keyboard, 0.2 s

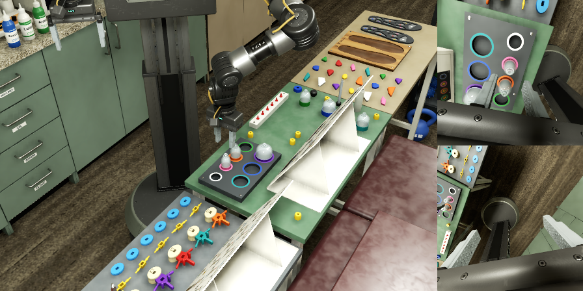R -399 634 1219, 0 100 0, -99 0 -12, 110. L -2 992 1217, 0 100 0, -82 0 57, 43. Base. Camera 1125, -2 64 77, 100 2 0

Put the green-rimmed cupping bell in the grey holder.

L> d2 r2 w2
